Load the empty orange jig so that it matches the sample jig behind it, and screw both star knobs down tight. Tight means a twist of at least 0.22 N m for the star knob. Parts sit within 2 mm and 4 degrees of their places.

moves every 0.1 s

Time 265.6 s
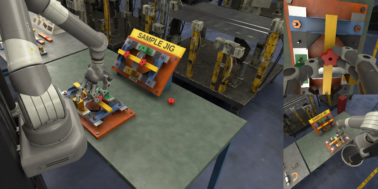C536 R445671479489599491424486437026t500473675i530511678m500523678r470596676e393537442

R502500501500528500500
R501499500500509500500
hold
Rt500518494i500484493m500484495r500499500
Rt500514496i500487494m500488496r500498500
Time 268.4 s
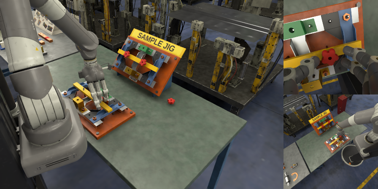C536 R445670476508599489556486418050t500462676i530536678m500535678r470624657e402527432

R502499497500446500500
R503500496500446499500
R503500497500446499500
R503500498500447500500
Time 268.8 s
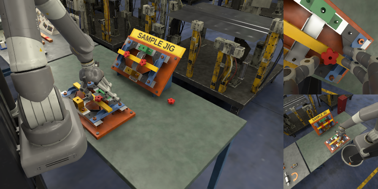C536 R446670475514599499598486487050t500462676i530536678m500535678r470624657e409522425

R504500499500447500500
R505499500500450500500
R504499500500453500500
R503500501500455500500
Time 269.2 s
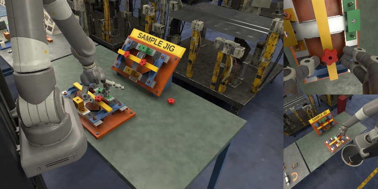C536 R448670475512599509580485559050t500462676i530536678m500535678r470624657e419519420

R503500501500458500500
R503500501500460500500
R502499502500461501500
R502499503500461501500
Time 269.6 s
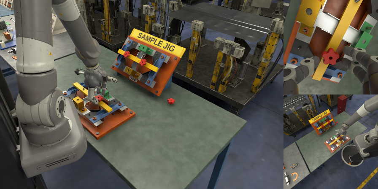C536 R449670476504599514531486594050t500462676i530536678m500535678r470624657e429518417

R502500503500461500500
R501500503500461500500
R500500503500462500500
R500500503500461500500e515503501
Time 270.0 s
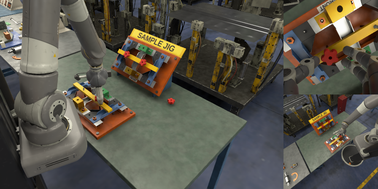C536 R449670478497599514472486595050t500462676i530536678m500535678r470624657e437518416

R499500503499458501500
R499500503499456501500
R499500503500453500500
R498500502500450500500
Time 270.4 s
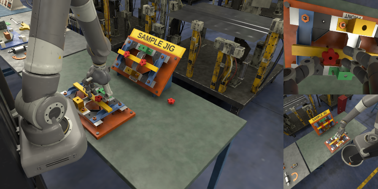C536 R448670479489599507417487555050t500462676i530536678m500535678r470624657e444520418

R497500503500447500500
R496501502500446500500e514507507
R496500501500446500500e511507508
R495500500500449500500e511506507
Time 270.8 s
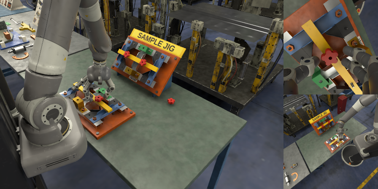C536 R446670479487599497404487476050t500462676i530536678m500535678r470624657e451523420

R497500500500467500500e507504505
hold
hold
R500500500500500500500
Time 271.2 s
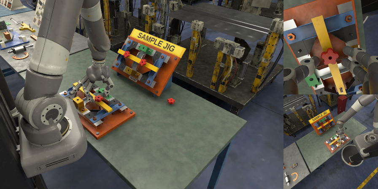C536 R446670479488599494410487458050t500462676i530536678m500535678r470624657e452524422

hold
hold
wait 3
R499500499
hold
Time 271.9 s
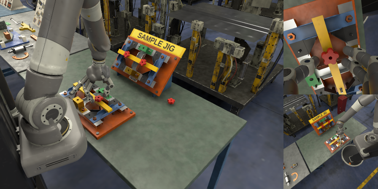C536 R446670479488599494410487458050t500462676i530536678m500535678r470624657e452524422

R500500500
hold
hold
R500502499499499500500
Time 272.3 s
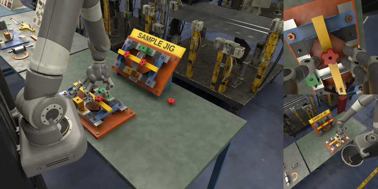C536 R446670479488599494410487458050t500462676i530536678m500535678r470624657e452524422

R500503499t500504500i500496500m500496500
R501503500i500495500m500495500
Rt500505500i500495500m500495500
R500500500t500504500i500495500m500495500
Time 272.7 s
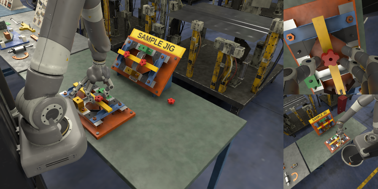C536 R446671479488599493411486457042t500466676i530532678m500531678r470624657e453525423

Rt500504500i500495500m500495500
Rt500504500i500495500m500495500
Rt500504500i500495500m500495500
Rt500504500i500495500m500495500
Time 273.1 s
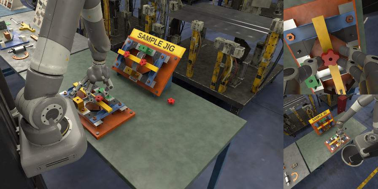C536 R446671479488599493411486457032t500470676i530526678m500525678r470624657e453525423

Rt500499500i500495500m500495500
Rt500499500i500495500m500501500
Ri500495500m500501500
Ri500495500
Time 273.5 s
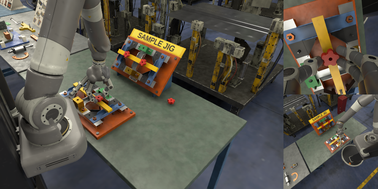C536 R446671479488599493411486457032t500470676i530520678m500525678r470624657e453525423

R500500500500503500500i500495500
R502500500500523500500i500495500
R504500500500544500500i500495500
R504500499500553500500i500494500
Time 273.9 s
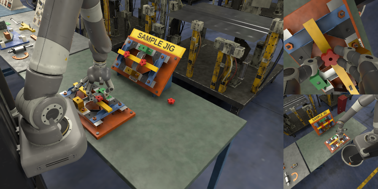C536 R446671479486599498401486490033t500469676i530515679m500526679r470624657e451524422

R504500498501554500500i500494499
R504500498501554500500i500493499
R504500497500553500500t500504499i500495498m500496499
R503500497500550500500t500513496i500490495m500489496r500497503
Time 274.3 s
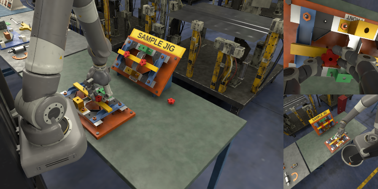C536 R448671479489599509426486565033t500469676i530512679m500525679r470624657e445521419

R502500497500547500500t500521493i500483492m500482494r500493506
R502500496500544499500t500523491i500482491m500481493r500491507
R501499496500542499500t500523492i500482492r500492506
R500499496500541500500m500480493r500492506
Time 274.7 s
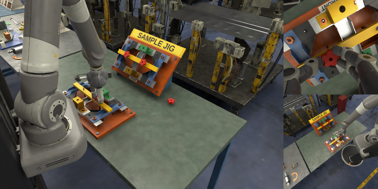C536 R449672477498599514484486598029t500472675i530511678m500524678r470615665e436519418

R500499497500540500500r500492505
R499499497500540500500r500492505
R499499497500540500500r500492505e475500504
R499499497500541500500r500492505
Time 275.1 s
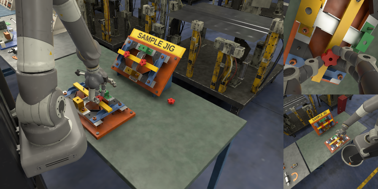C536 R448672476506599513543486589028t500472675i530510678m500524678r470606671e427519419

R498499497500542500500
R498500497500542500500
R497500498499545500500
R496499498499548499500
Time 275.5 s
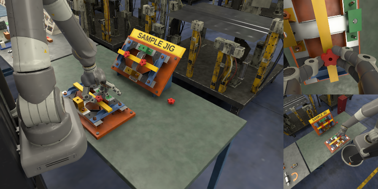C536 R448672475512599506589487544028t500472675i530510678m500523678r470600674e417520422

R496500499500551499500
R496500499500548499500
R498499500500529500500
hold
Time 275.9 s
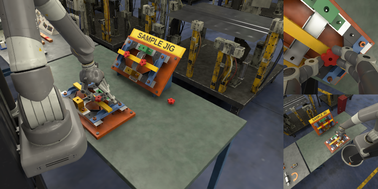C536 R446672475514599497597486482028t500472675i530510678m500523678r470600675e408523426

hold
Rt500514495i500489495m500488496r500499500
Rt500504499i500497499m500497499r500499500
Rt500499500i500501500m500501500r500501500
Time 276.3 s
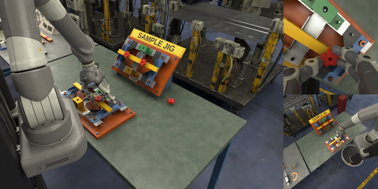C536 R446672475513599497597486481028t500472675i530511678m500523678r470599675e408523426

Rt500498500i500502500m500502500r500501500
R500500499t500497500i500503500m500503500
Rt500496500i500505500m500504500r500501499
Rt500487500i500521499m500511500r500512492
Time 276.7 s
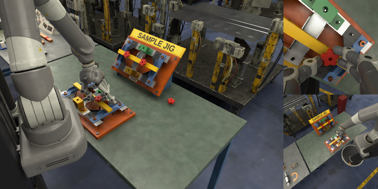C536 R446672475514599497597486482035t500468675i530514678m500527678r470600675e408523426

Rt500490500i500525499m500509500r500518488
Rt500495500i500523499r500518487
Rt500501500i500508500r500513490
R500499500500495500500i500500501r500508494
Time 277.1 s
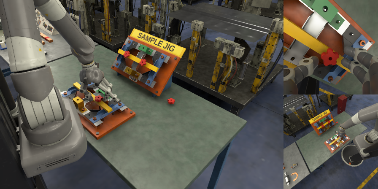C536 R446672475514599497597486482052t500460676i530539677m500535678r470620661e408523426

R502498500500475500500
R504496499500455500500r500502498
R504497499500450500500
R504499500500452500500i500499500
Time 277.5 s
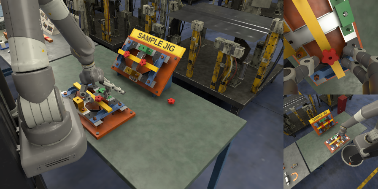C536 R447670475513599505592486536051t500461676i530536678m500536678r470624658e415520422

R503500501500455501500
R503499502500458501500
R503499502500459500500
R502500502500461500500
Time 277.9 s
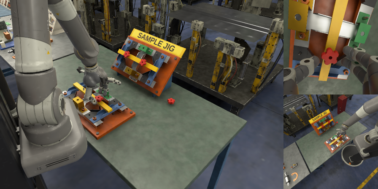C536 R448670476507599511551486585051t500462676i530536678m500536678r470624657e425518418

R501500503500461501500
R502500503500461501500
R501500502500461501500
R500500503500460501500e516502499
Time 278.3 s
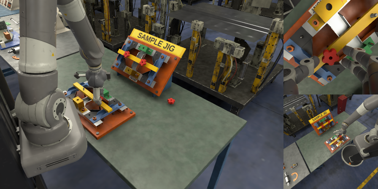C536 R449671477499599513494487599051t500462676i530536678m500536678r470624657e434518417

R500500503500458501500
R499500503500456501500
R500500503500461500500
R500499502501478500500
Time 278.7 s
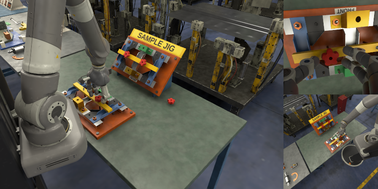C536 R448670479491599510436487576051t500462676i530536678m500536678r470624657e441520418

hold
hold
hold
R500503500499500500500
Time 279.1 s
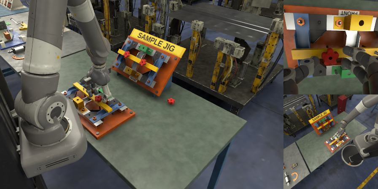C536 R448670479490599510432486572051t500462676i530536678m500536678r470624657e442520418

R500505500499499501500t500504500i500495500m500496500
R500504500m500495500
R501501500501500500500t500504500i500495500m500495500
Rt500504500i500495500m500495500
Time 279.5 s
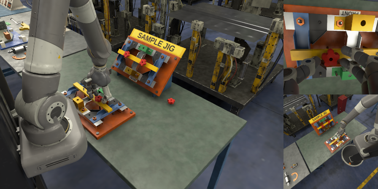C536 R448672479490599510432486572043t500465676i530531678m500531678r470624657e443521419

Rt500504500i500495500m500495500
Rt500504500i500495500m500495500
Rt500504500i500495500m500495500
Rt500504500i500495500m500495500
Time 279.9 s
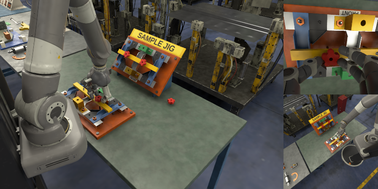C536 R448672479490599510432486572033t500469676i530525678m500526678r470624657e443521419

Rt500504500i500495500m500499500
Rt500501501i500495500
R500500500t500499500i500495500m500501500
Ri500495500
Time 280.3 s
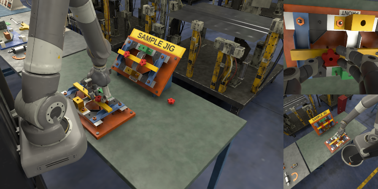C536 R448672479490599510432486572032t500471676i530519678m500526678r470624657e443521419

R500500500500503500500i500494500
R501500498500519500500i500494500
R501500497500537500500i500494500
R501500496500544500500i500493499
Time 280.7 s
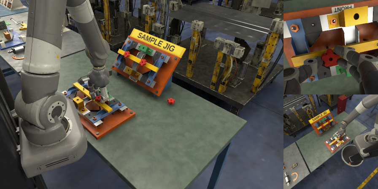C536 R448672478493599512455486588033t500470676i530515679m500526678r470624657e440520418

R501501496499543500500i500492499
R500501496499541500500i500496499m500498500
R500500497500541499500t500510497i500490495m500491497r500496503
R499500497500541499500t500519494i500484492m500484495r500493506
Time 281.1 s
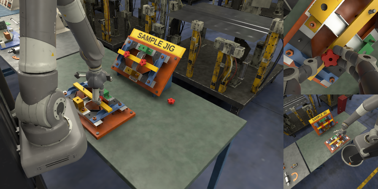C536 R449672477501599514517486598032t500470676i530512679m500525678r470623658e431519419

R499500497500541499500t500524491i500481490m500481493r500492506
R498500497500541500500i500482492r500492506e474501507
R498500497500541500500r500492506
R497500498499544500500r500492505
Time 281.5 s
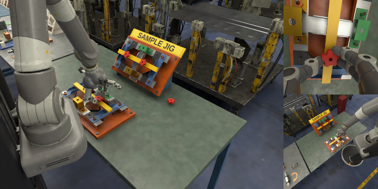C536 R448672476509599510571487569028t500472675i530511678m500524678r470614665e421519421

R497500498499547500500r500492505
R496500499500549499500r500492505
R496500499500551499500r500492504
R497500500500537500500r500492504
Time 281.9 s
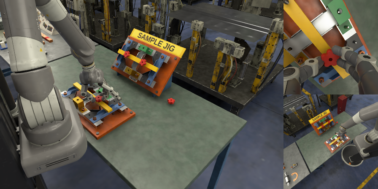C536 R447672475514599500599486501028t500472675i530510678m500523678r470604672e409523426

R499500500500515500500r500493504
hold
Rt500519494i500485494m500484495r500495503
Rt500516495i500488495m500487496r500496502
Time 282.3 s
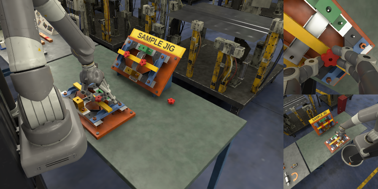C536 R446672475513599499598486488028t500472675i530510678m500523678r470596675e407523427

R499499500500511500500
R498499500500528500500t500516495
R497499501500537500500e487508509
R498499501499539500500t500519493i500486494m500485495
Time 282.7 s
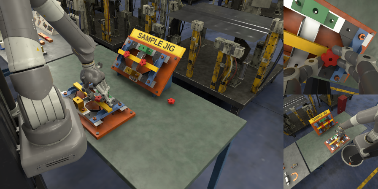C536 R446672475512599494588487455029t500472675i530511678m500524678r470594677e403526429

R499499501499527500500t500521492i500484493m500482494e493506508
R499500500500511499500t500523491i500483492m500482493
Rt500522492i500483493
R500499500t500516494i500488495m500487495r500499500
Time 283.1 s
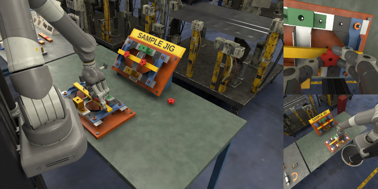C536 R445672476511599491574486435027t500472675i530510678m500523678r470594677e401527431

R500499500500500500500t500518494i500487495m500486495
R500499501500512500500t500516495i500488495m500488496
R499499502500528500500r500501500e500504506
R499499503500537500500m500487496
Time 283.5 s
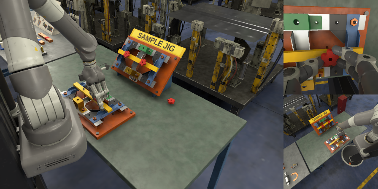C536 R445672476509599489560486421028t500472675i530511678m500523678r470593677e400528432

R499500503500538500500t500519494i500486494m500485495
R500500502500527500500t500521492i500484493m500483494
R500499501500511500500t500522491i500483492m500482493
R500499500500502500500
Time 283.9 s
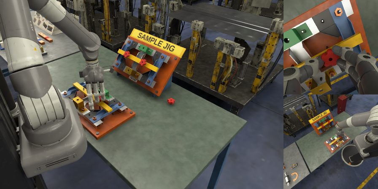C536 R444672477503599486525486404027t500473675i530511678m500523678r470594677e398531435

Rt500516494i500487495m500486495r500499500
Rt500518494i500486494m500485495
Rt500519493i500485493m500484494
Rt500515495i500488495m500487496
Rr500501500
hold
R501499500
hold
Rm500487495
Rt500516494i500487495m500486495
Rt500518494m500485495
Rt500519493i500485494m500484494
R500499500500501500500t500522491i500482492m500482493
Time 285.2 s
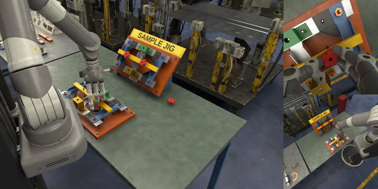C536 R444672477503599486525486404027t500473675i530511678m500523678r470594677e398531435

R501499501500514500500
R501499502500530500500t500521492i500484493
R501499503500537500500t500516494i500488495m500486495r500499500
R502499503500538500500t500518493i500486494m500485494
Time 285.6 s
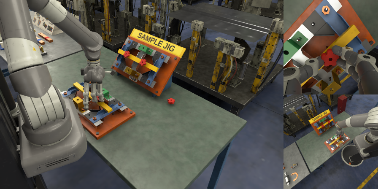C536 R444672477498599486489486402027t500473675i530511678m500523678r470594677e396533438

R502499502500526500500t500521492i500484493m500483493r500501500
R501499501500511499500t500522491i500483492m500482493
Rt500522492
R501498500500500500500
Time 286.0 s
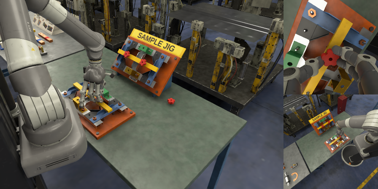C536 R444672478496599487466486407027t500473675i530511678m500523678r470595677e394535440

hold
R501499500500501500500
R501499501500514500500
R502498502500530500500
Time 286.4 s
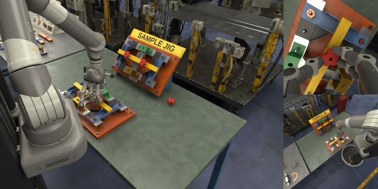C536 R444672478494599487459486410027t500473675i530511678m500523678r470595677e394536440

R503499502499537500500
R503499501499538500500
R503498501500526500500
R502498500500511500500
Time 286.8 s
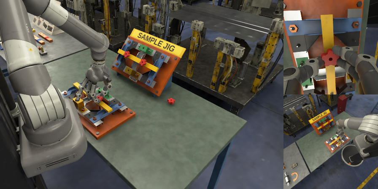C536 R445672479488599491421485440027t500473675i530511678m500523678r470595677e391539443

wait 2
Rt500513496i500490496m500488496
Rt500502499i500498499m500498499
Rt500499500i500501500m500501500
Rt500498500i500502500m500502500
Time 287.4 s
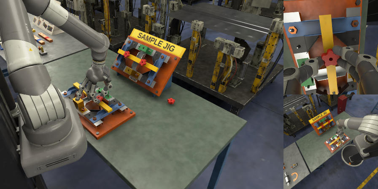C536 R445672479488599491420485442030t500472675i530512679m500525678r470595677e391539443

Rt500497500i500503500m500503500
Rt500494500i500508499m500505500r500505497
R499500500t500486500i500521498m500511499r500516491
Rt500488500i500522498m500508499r500519489
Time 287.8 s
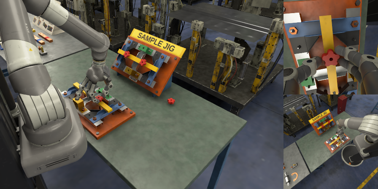C536 R446672479488599491420485442043t500465675i530521678m500532678r470601674e391539443

Rt500495500i500519499m500504500r500518488
Rt500502501i500507501r500514489
R500499499500491500500i500500501r500510492
R498497498500470500500t500502500r500507495
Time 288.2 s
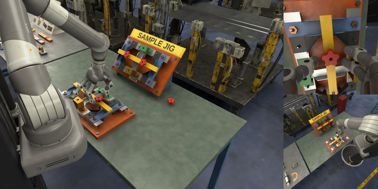C536 R445672479489599491423485438051t500461676i530537678m500536678r470621660e391539443

R497496497500452500500t500501500
R497498497501446500500r500501499
R498499497501446500500
R499500496500446500500r500502498
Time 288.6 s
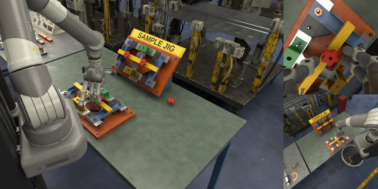C536 R444671478498599486489486402050t500462676i530536678m500536678r470622659e396533437

R500500495500446500500r500503497
R501500495500446500500
R501499496500446500500
R502499496500446500500
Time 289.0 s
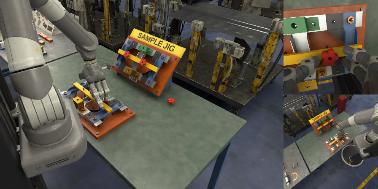C536 R445671476509599489566486426050t500462676i530536678m500536678r470622659e403527431

R503500497500447500500r500504496
R504500498501447500500
R503500498501455500500
R501499498500476500500
